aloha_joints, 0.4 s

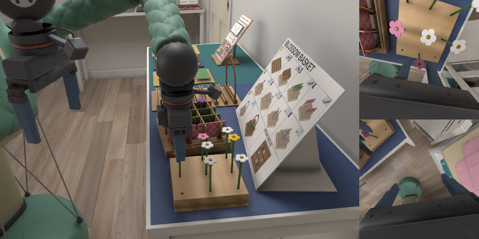R joints -21 131 29 114 126 -77 38, 646 -362 266, 0 0 -100, 0 -100 0, 110. L joints 112 4 -112 78 117 -76 86, 818 -189 108, 0 0 -100, 35 -94 0, 39. Torso joints 486. Camera 985 -756 516, -24 84 -48, 96 26 -3
[1.960, 0.071, -1.962, 1.353, 2.034, -1.327, 1.506, 0.35, -0.360, 2.283, 0.515, 1.998, 2.194, -1.350, 0.670, 1.00, 0.486]

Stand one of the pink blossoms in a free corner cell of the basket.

[1.958, 0.070, -1.964, 1.354, 2.033, -1.323, 1.507, 0.32, -0.360, 2.283, 0.514, 1.999, 2.193, -1.349, 0.671, 1.00, 0.486]
